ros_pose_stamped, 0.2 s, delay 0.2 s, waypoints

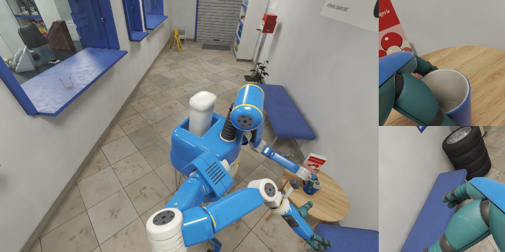R 470 -166 1068, 63 69 -35, 64 -72 -28, 96, tips 15 -12 123, 21 106 124, 4 106 125. L 614 466 568, 49 -5 -87, -20 -98 -6, 96, tips 15 14 122, 21 -108 123, 5 -107 126. Base. Camera 229 -606 1665, -42 63 -66, 81 59 4
right_pose: {position: {x: 0.4696, y: -0.1664, z: 1.0684}, orientation: {x: -0.793, y: -0.217, z: -0.480, w: 0.307}}
right_gripper: {position: 0.0960}
right_thumb: {thumb_x: 0.0150, thumb_y: -0.0120, thumb_z: 0.1231}
right_index: {index_x: 0.0212, index_y: 0.1056, index_z: 0.1243}
right_middle: {middle_x: 0.0040, middle_y: 0.1063, middle_z: 0.1253}
left_pose: {position: {x: 0.6144, y: 0.4658, z: 0.5675}, orientation: {x: -0.962, y: 0.102, z: -0.252, w: 0.003}}
left_gripper: {position: 0.0960}
left_thumb: {thumb_x: 0.0146, thumb_y: 0.0143, thumb_z: 0.1222}
left_index: {index_x: 0.0210, index_y: -0.1077, index_z: 0.1234}
left_middle: {middle_x: 0.0046, middle_y: -0.1072, middle_z: 0.1258}
base: {forward: 0.0000, left: 0.0000, turn_left: 0.000}

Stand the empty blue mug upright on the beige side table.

right_pose: {position: {x: 0.4695, y: -0.1662, z: 1.0681}, orientation: {x: -0.792, y: -0.217, z: -0.481, w: 0.306}}
left_pose: {position: {x: 0.6115, y: 0.4660, z: 0.5728}, orientation: {x: -0.962, y: 0.102, z: -0.255, w: 0.003}}
left_thumb: {thumb_x: 0.0148, thumb_y: 0.0135, thumb_z: 0.1227}
left_index: {index_x: 0.0212, index_y: -0.1069, index_z: 0.1241}
left_middle: {middle_x: 0.0046, middle_y: -0.1070, middle_z: 0.1258}
base: {forward: 0.0007, left: 0.0000, turn_left: 0.001}
